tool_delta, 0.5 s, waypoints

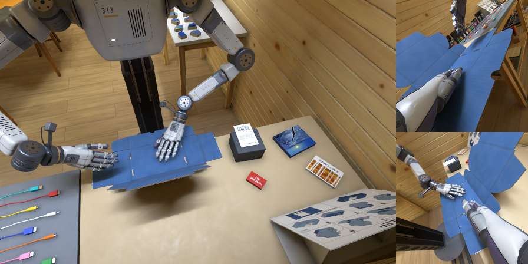R -389 722 480, 0 60 80, 90 35 -26, 29, tips 55 104 74, 26 143 97, 5 153 102, -18 145 97, -40 123 85. L -121 888 573, -11 95 -28, 36 30 88, 30, tips 55 -104 74, 26 -144 96, 4 -154 101, -18 -145 97, -40 -123 85. Base. Camera 1646, 1 80 60, 100 -2 0

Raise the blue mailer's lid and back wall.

R546588545506536521499t500500500i500500501m499499501r500500500l500500500 L531523460499500500495t500500500i500501501m499508508r500500501 B500500500
